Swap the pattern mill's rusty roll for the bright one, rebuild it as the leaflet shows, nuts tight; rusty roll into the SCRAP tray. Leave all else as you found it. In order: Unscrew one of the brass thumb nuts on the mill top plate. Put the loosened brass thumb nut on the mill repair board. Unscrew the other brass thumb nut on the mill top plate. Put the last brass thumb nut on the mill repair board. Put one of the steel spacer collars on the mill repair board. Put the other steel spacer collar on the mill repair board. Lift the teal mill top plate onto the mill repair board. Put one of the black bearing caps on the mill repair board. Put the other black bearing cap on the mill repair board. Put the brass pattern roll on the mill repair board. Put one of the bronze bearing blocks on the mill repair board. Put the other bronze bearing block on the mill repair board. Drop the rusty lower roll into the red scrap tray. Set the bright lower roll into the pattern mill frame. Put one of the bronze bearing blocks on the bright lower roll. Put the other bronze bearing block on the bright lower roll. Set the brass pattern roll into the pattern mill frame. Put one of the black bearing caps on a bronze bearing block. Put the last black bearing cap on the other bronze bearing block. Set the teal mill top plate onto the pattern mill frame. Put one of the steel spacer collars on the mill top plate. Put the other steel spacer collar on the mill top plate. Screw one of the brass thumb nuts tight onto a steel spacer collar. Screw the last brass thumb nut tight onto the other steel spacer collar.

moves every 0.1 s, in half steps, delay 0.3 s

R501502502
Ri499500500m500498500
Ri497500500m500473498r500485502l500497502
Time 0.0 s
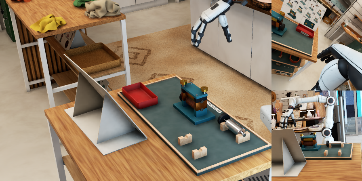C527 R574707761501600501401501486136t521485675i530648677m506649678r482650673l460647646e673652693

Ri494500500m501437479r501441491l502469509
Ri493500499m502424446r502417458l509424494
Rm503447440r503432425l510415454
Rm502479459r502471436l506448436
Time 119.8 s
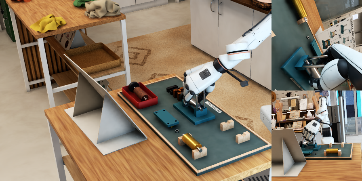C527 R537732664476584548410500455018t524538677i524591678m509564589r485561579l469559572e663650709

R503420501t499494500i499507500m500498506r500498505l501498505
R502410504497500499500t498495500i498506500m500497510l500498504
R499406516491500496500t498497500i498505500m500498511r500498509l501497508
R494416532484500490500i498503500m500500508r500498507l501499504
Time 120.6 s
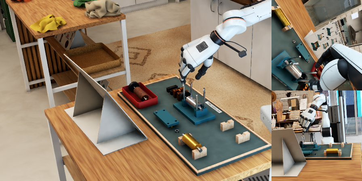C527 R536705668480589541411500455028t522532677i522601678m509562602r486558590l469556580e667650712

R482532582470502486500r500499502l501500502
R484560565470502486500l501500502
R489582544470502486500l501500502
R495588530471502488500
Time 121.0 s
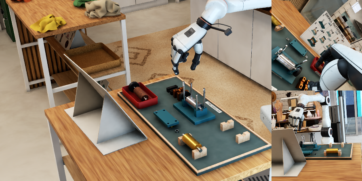C527 R532705687491598518410500456036t521527677i521606678m509562605r486558593l469556582e668650709

R498576517477502490500
R498558510483502493500
R500532504
R502512504
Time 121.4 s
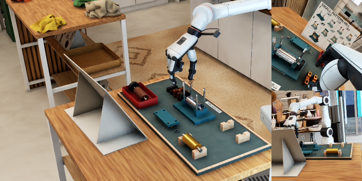C527 R530723694502600496410500457036t521527677i521606678m509562605r486557594l470556584e661650708

R503500501500500500500
hold
hold
R503522501
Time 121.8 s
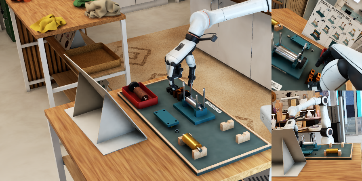C527 R530728695504599491409500458036t521527677i521606678m509562605r486557594l470556584e657650708

R503540501t500503500i500496500
R503540501t500505500i500494500
R501522502t500505500i500494500
R501512502t500505500i500494500
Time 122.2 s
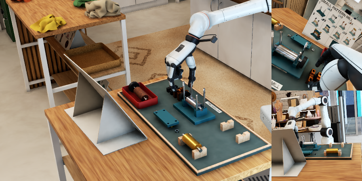C527 R530731694505599491410500457036t521527677i521606678m509562605r486557594l470556584e656650708

Rt500503499i500495499
Rt501511498i501489498m500500497r500501497l500500498
Rt501518496i502482495m500499495r500500496l501500496
Rt501520496i502480495r500500496l501501496
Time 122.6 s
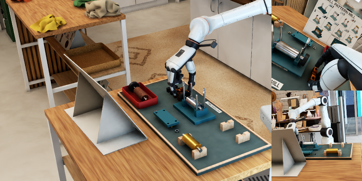C527 R530736694505599491410500457029t521531677i521600679m509562605r486557594l470556584e655650708

Rt501521496i502480495m500500495r500500496l501501496
Rm500500495r500500496l501501497
Rm500500496r500501496l500501497
R502498504m500500496r500501496l500501497
R504482503m500500496r500501496l500501497
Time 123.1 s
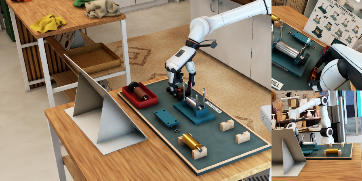C527 R530736694505599491410500457027t521532676i521599678m509561599r486557589l470557580e655650708

R503460501
R502430499m500501497r500501497l500501497
R502410499
R503398494m500502498r499502498
